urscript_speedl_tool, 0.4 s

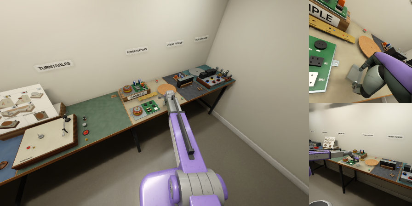R 116 774 768, 0 100 -1, 2 1 100, 19, tips 16 21 122, 15 74 123, 6 36 87, -9 32 79, -18 32 70. Base. Camera 836, 0 72 70, 100 0 0

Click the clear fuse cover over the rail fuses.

speedl(in_tool([0.000, 0.000, 0.000, 0.00, 0.00, 0.00]), a=5)
rq_move(128)
set_thumb([-0.002, -0.045, 0.005])
set_index([0.010, 0.048, -0.001])
set_middle([-0.002, 0.055, 0.067])
set_ring([0.000, 0.000, 0.000])
set_little([0.000, 0.000, 0.000])
set_base([0.000, 0.000, 0.000])
